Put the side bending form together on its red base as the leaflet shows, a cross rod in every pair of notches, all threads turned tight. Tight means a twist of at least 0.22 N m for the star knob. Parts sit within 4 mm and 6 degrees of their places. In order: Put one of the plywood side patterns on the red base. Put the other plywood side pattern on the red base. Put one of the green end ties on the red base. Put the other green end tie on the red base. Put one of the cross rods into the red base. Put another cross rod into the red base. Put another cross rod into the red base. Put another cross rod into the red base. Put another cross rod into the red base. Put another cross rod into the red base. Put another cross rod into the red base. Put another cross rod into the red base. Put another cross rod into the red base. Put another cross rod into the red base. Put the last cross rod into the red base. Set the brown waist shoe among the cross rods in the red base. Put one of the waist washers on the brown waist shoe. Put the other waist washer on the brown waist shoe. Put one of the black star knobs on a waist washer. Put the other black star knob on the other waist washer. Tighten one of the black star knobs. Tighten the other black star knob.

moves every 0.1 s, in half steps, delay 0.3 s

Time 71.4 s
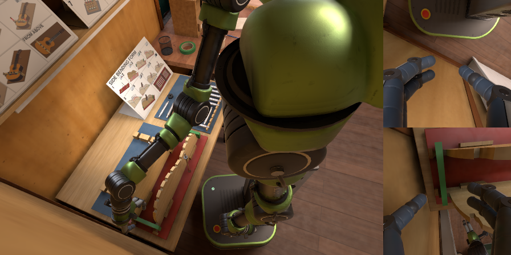C556 R424715297505599510534489593075t500453646i512546647m488545647e487650370 L532797292500600500600500504034t500526646i512475647m488475647e539658291

R512440578500454500500t500489499i500511499m500512499
R513468586500448500500
R512484591499446499500
R512490591499448499500m500501500
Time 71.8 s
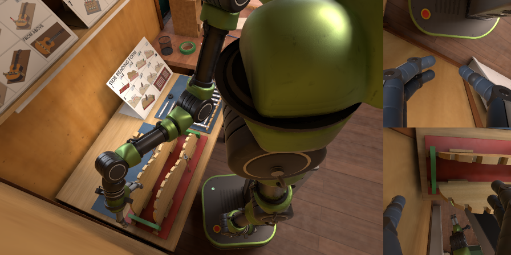C556 R426698306503599510518490598126t500425645i512573647m488570647e489653376 L532797292500600500600500504034t500526646i512475647m488475647e539658291

R512492591499448499500
R514494590499448499500
R514494590499446499500
R514494590499448499500
